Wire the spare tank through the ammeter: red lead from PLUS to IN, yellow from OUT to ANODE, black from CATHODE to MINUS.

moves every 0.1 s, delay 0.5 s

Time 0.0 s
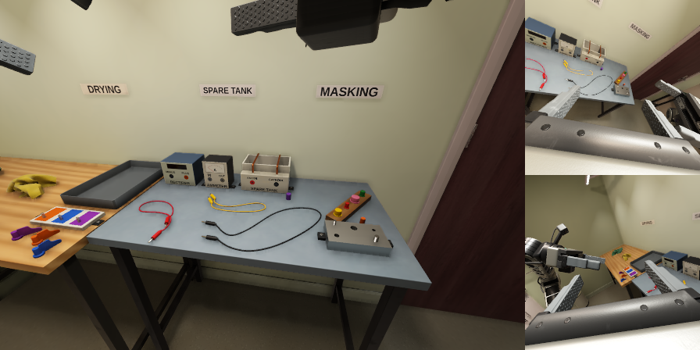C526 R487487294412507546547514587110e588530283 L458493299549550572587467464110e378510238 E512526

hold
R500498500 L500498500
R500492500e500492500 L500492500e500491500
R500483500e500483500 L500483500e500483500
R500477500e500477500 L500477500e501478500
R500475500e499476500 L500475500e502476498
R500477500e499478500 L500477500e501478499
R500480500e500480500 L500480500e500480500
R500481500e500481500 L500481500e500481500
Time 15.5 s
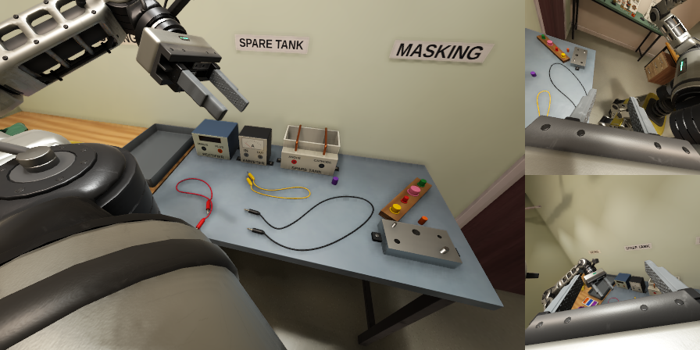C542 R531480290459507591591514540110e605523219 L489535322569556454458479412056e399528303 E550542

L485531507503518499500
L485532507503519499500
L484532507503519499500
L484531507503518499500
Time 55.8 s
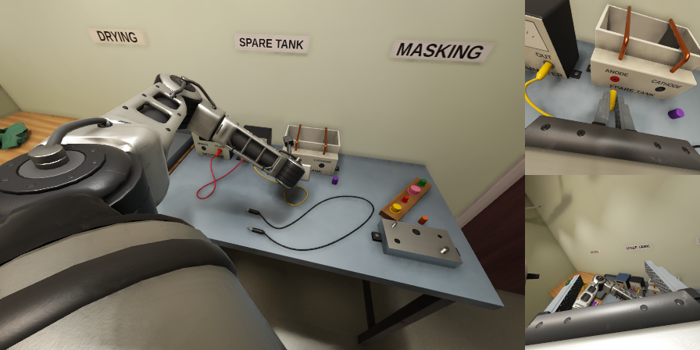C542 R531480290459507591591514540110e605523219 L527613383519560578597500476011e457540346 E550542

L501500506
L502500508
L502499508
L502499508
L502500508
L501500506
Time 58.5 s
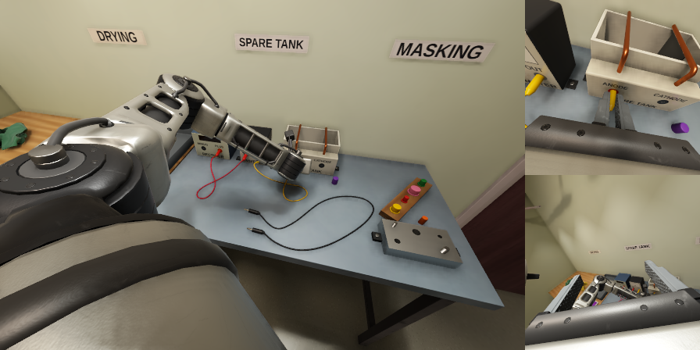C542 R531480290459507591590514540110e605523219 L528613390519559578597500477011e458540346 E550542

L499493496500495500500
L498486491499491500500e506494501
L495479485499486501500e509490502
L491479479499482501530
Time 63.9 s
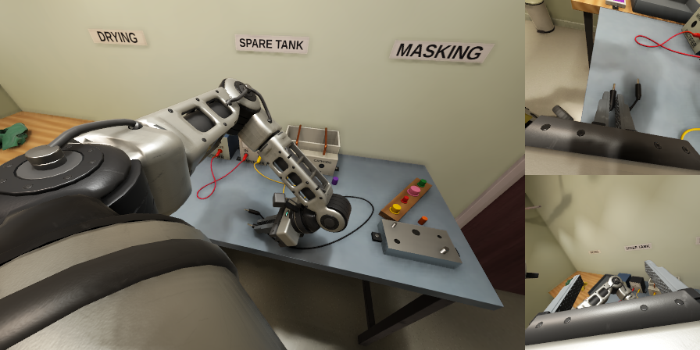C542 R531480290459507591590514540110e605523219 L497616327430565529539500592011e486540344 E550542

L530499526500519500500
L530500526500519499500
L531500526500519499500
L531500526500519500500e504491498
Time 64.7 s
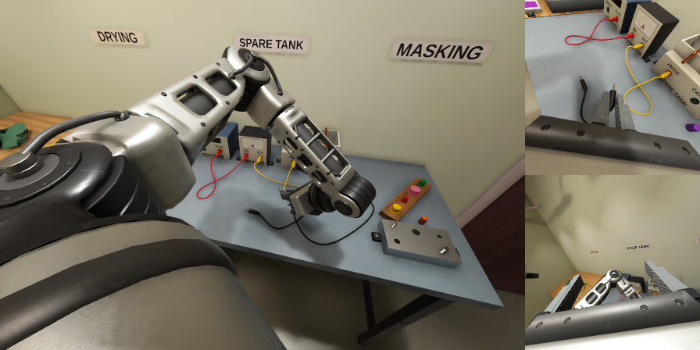C542 R531480290459507591591514540110e605523219 L518604345457564563583500556011e491528343 E550542

L529501526500519500500e484514506
L528506526500519499500e487515505
L525512526501519499500
L519518524500519500500
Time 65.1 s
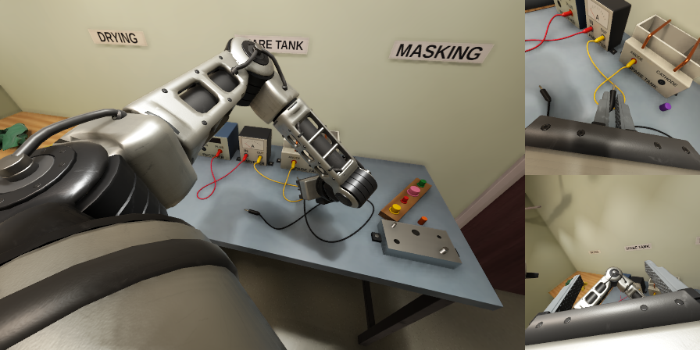C542 R531480290459507591590514540110e605523219 L531604357477565573595500531011e492525342 E550542

L513522520500517500500e486515503
L506517513500511499500e489517502
L502510507500506499500
L501504502
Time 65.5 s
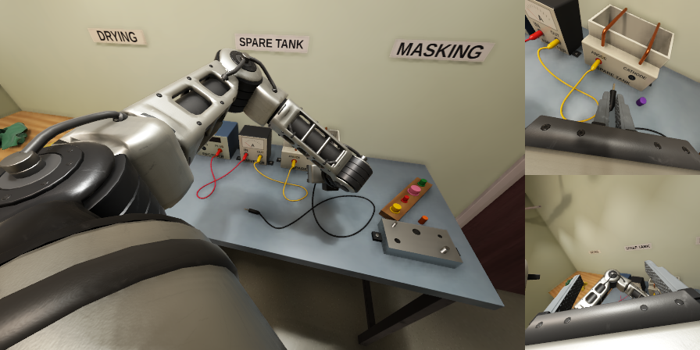C542 R531480290459507591590514540110e605523219 L544604368498565576600500502011e487531344 E550542

hold
hold
hold
L500500500
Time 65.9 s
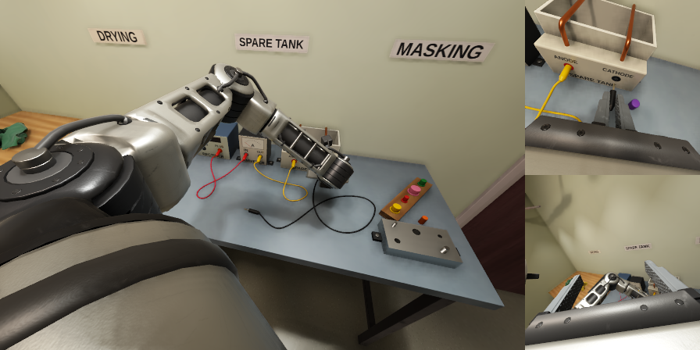C542 R531480290459507591590514540110e605523219 L550612377516564575598500479011e483536345 E550542

hold
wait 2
L501501503
L502501507
L502500508
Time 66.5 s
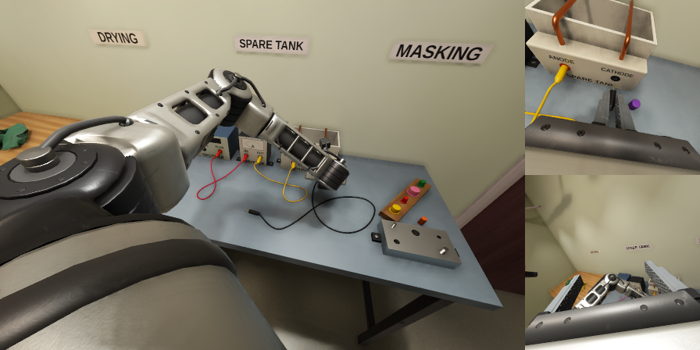C542 R531481290459507591591514540110e605524219 L551614378518564575597500477011e482537345 E550542

L501500508
L501500508
L502500508
L501500506
L500500504500500500500
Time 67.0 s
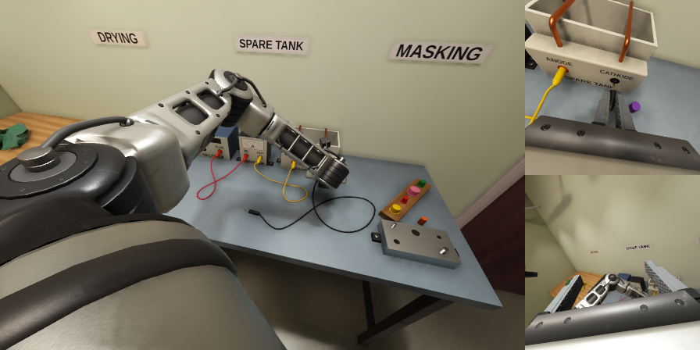C542 R531481290459507591591514540110e605524219 L551614380518564575597500477011e482537345 E550542

hold
L500500502
L500500503
L501500507
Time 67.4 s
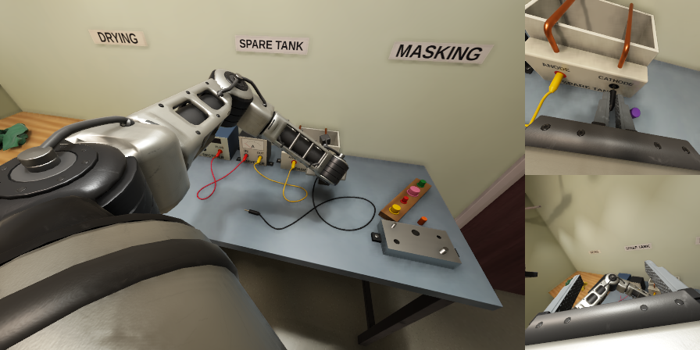C542 R531481290459507591591514540110e605524219 L552614383518565574597500477011e483538345 E550542

L503500512
L503500514
L503500515
L503500513
hold
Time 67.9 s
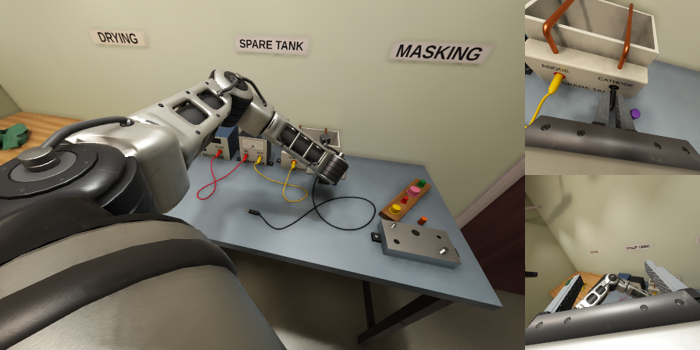C542 R531481290459507591591514540110e605524219 L552614383518565574597500477011e483538345 E550542

hold
L501499507
L500499501
L500499500
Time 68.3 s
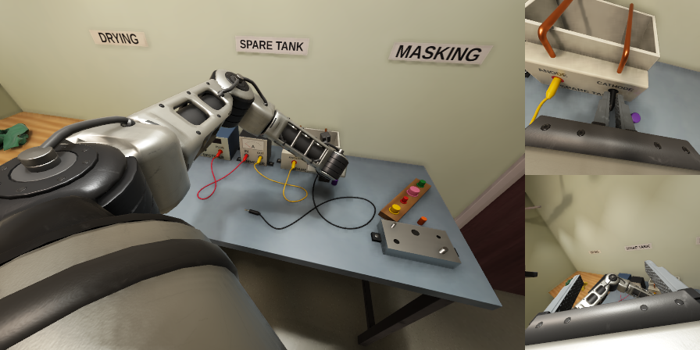C542 R531481290459507591591514540110e605524220 L553614385517566573597500477011e484538345 E550542

L500499499
L500499499
hold
hold
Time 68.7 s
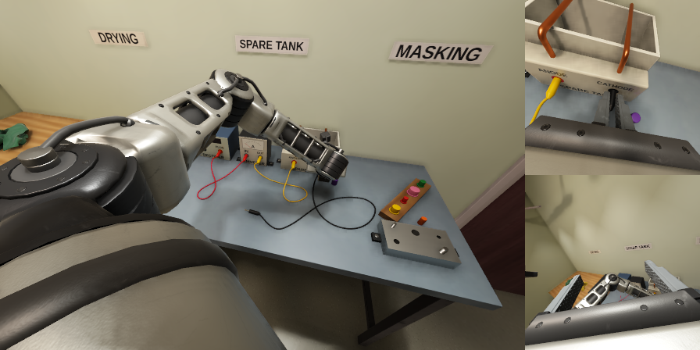C542 R531481290459507591591514540110e605524219 L552614385518566573597500477011e483538345 E550542

L500499499500500500515
hold
hold
hold
L499498499500498500500
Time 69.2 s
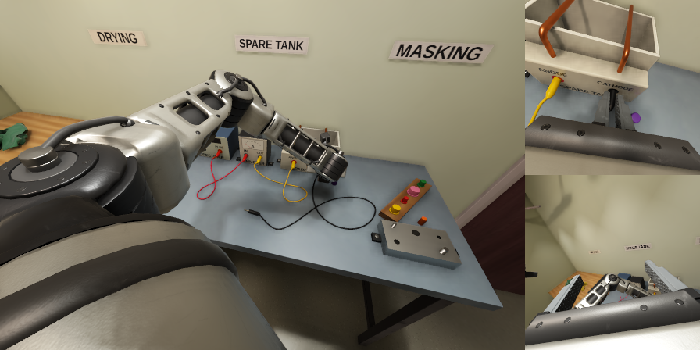C542 R531481290459507591590514540110e605523219 L552614384518565574597500477011e483538345 E550542

L498493496500496500500
L496486492500492500500
L492479487500486500500
L487478483500483500530
L482482480500482500500
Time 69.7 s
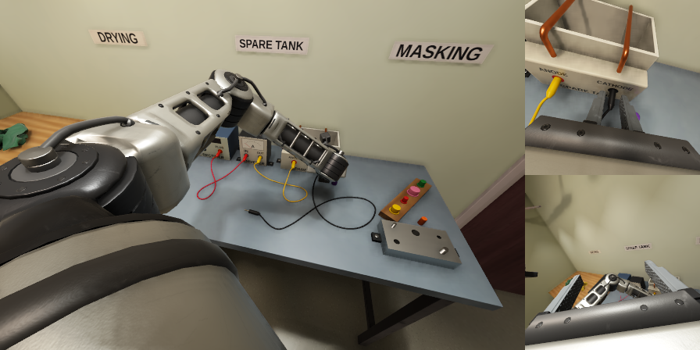C542 R531481290459507591590514540110e605524219 L552614384518565574597500477026e483538345 E550542

Re500501500 L477488480500482501500e504494499
L474493480500482501500e503495500
L472498480500482500500
L471501481500482500500
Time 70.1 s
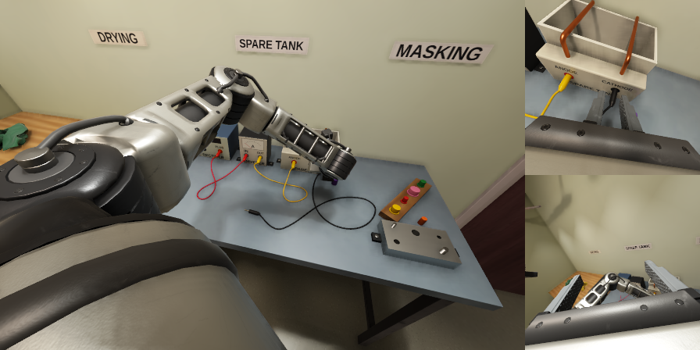C542 R531481290459507591590514540110e605524219 L550608381508565576599499489026e484536345 E550542

L470502482500481501500
L471502482500482501500
L472502481500482500500
L472502482500482500500e498503500
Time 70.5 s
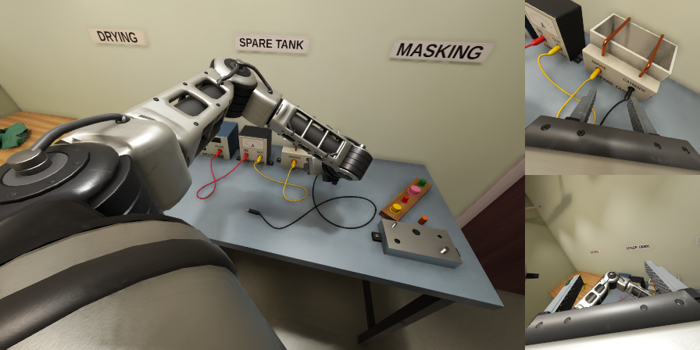C542 R531480290459507591590514540110e605522220 L539601371486565575598500519056e485532345 E550542

L471502482500482501500e500497500
L471502481500482501500e499491501
L472502481500482500500e497494501
L472501481500482500500e492496502
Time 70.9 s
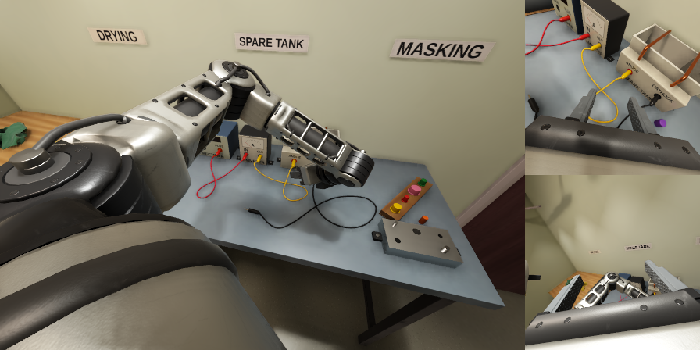C542 R531479290459507591590514540110e605522219 L528601364468565569591500542056e484534345 E550542

L471503481499482500500e493495502
L472506481499482500500e494499501
L475510483500482500500e493505501
L477517485500482501500
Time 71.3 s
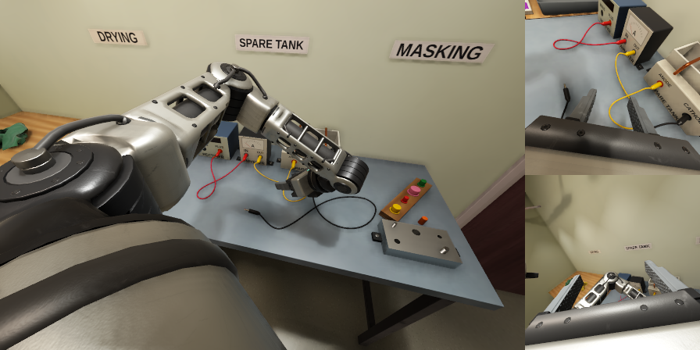C542 R531480290459507591591514540110e605523219 L516603356450564558576500565056e483534345 E550542

L484519489500485500500
L493517495500489500500
L498511498500493500500
hold
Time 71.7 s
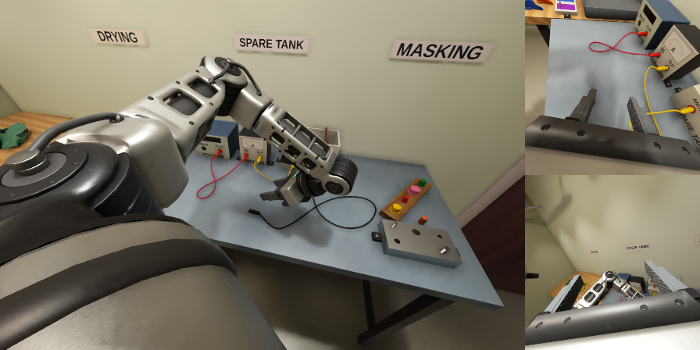C542 R531480290459507591591514540110e605523219 L503604347437565543556500583056e480532346 E550542

hold
hold
hold
hold
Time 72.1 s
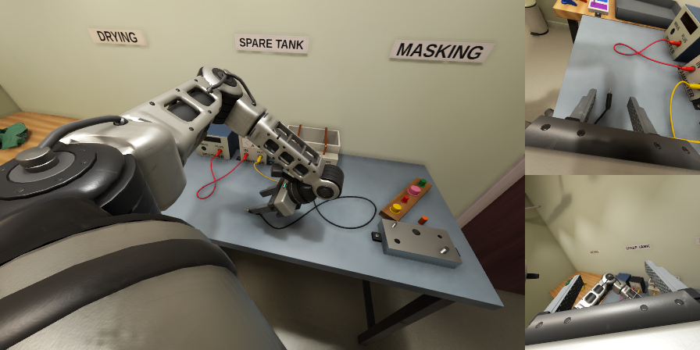C542 R531480290459507591591514540110e605523219 L496611342428564528536500593056e478537346 E550542

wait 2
L496508502500500500467
L492515504
L492518503
L496518501
L499514500
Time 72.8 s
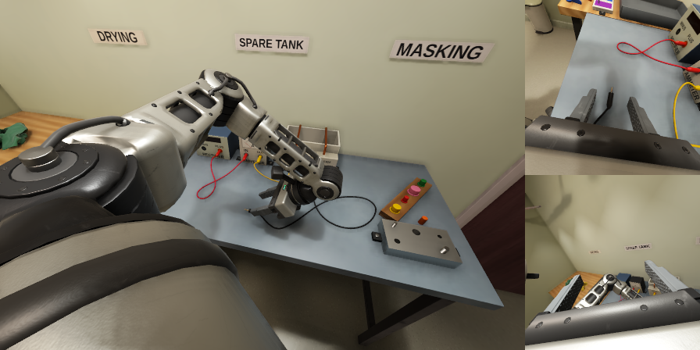C542 R531480290459507591590514540110e605523219 L496612342428564526534500594056e478538346 E550542

L500510500
hold
hold
L500500500500500500477
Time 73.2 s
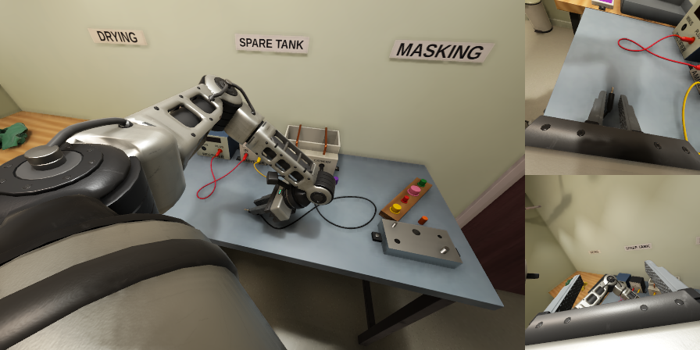C542 R531480290459507591591514540110e605523219 L494619343428564526534500594023e477540346 E550542

hold
hold
hold
hold
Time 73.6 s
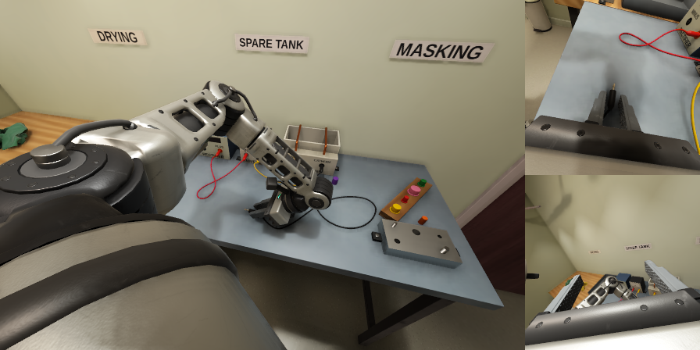C542 R531480290459507591591514540110e605523219 L493622343428564526534500594023e478543345 E550542

hold
L500493500500503500500
L500483501500507500500
L497471504500512500500
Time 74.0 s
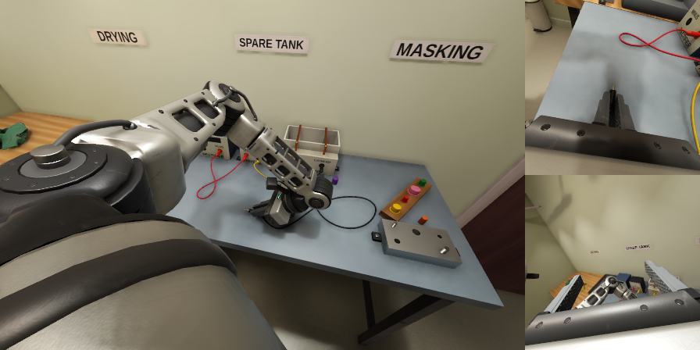C542 R531480290459507591591514540110e605523219 L493622343428564526534500594011e478543345 E550542

L493463507500516500500
L485466515500518500500e469474504
L477475523500518501500
L471487528500518501500
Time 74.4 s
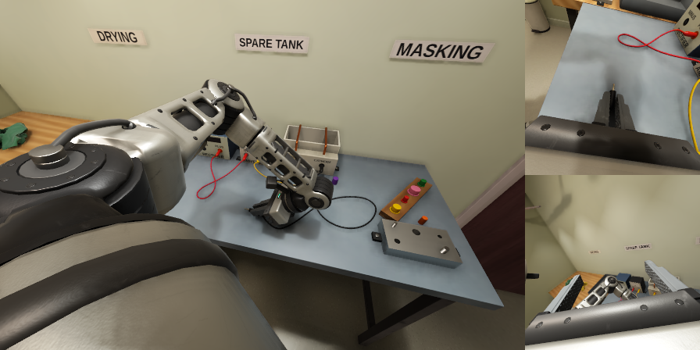C542 R531480290459507591590514540110e605523219 L493620343429564528537500593011e478542345 E550542

L469495530500519500500
Re500500500 L469499531500519500500e436507485
L469500531500519500500e431514476
L468500531501519500500e432512468
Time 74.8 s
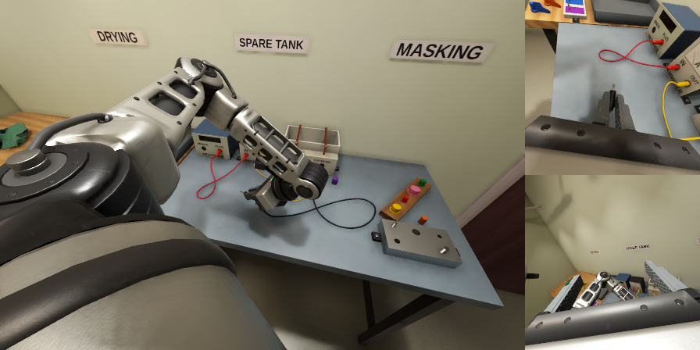C542 R531480290459507591590514540110e605523219 L489606349438565544558500581011e469533347 E550542

L468499531501519500500e436508463
L468499531501519500500e444504459
L468500532501519500500e452499457
L468500532500519500500e460496457
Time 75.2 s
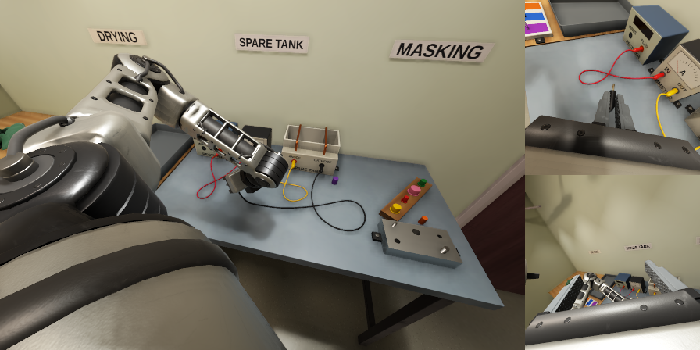C542 R531480290458507591590514540110e605523219 L475604361453565559578501562011e444531343 E550542

L468500532500519500500e468497459
L468500531500519500500
L469501531500519500500
L472505533501519500500
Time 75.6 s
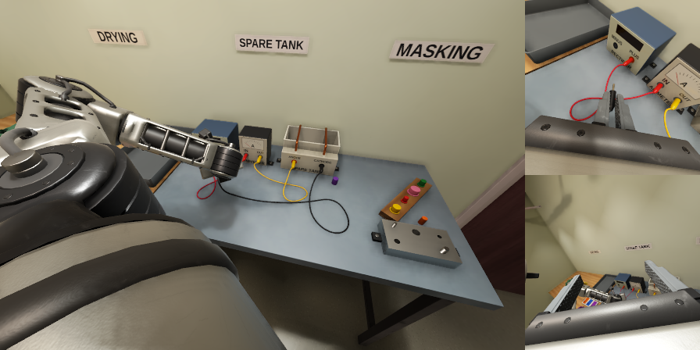C542 R531480290459507591590514540110e605523219 L462604375471565571593500538011e417535328 E550542

L476511533501518499500
L485518528500517499500
L494521523500514500500
L499516515500509500500
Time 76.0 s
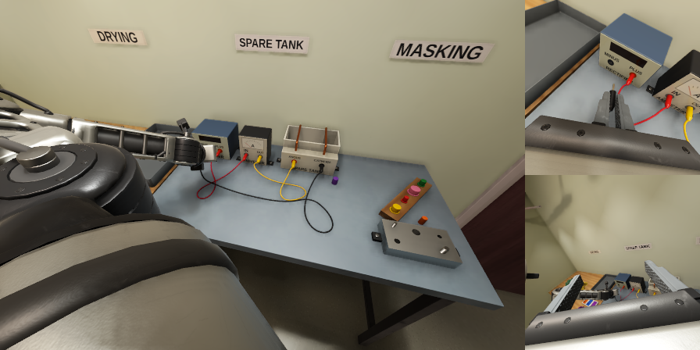C542 R531480290459507591590514540110e605523219 L448604388492565576599500510011e403533311 E550542

L501510507500505500500
hold
L501501500
hold
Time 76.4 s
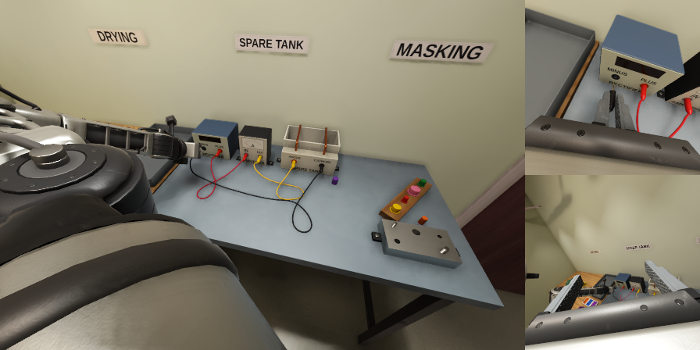C542 R531480290459507591591514540110e605523219 L439610401513564576599500483011e402531309 E550542

hold
hold
hold
hold
